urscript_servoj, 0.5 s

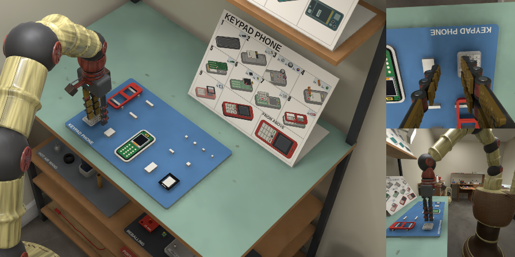R joints -34 33 26 77 0 44 32, 577 368 64, 0 0 -100, -3 100 0, 34. Torso joints 259. Camera -156 -689 1502, 48 44 -76, 70 -71 3
servoj([-0.5902, 0.5784, 0.4599, 1.3359, 0.0038, 0.7628, 0.5614])
rq_move(190)
set_torso([0.259])

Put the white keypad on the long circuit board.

servoj([-0.6189, 0.6203, 0.4442, 1.2910, 0.0023, 0.7839, 0.5911])
rq_move(169)
